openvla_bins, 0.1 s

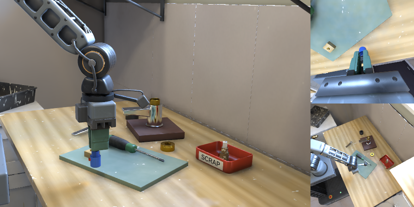R -127 90 870, -2 97 25, 39 24 -89, 9. Camera 1244, 2 -97 -25

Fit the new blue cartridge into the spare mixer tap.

131 111 131 128 130 128 0
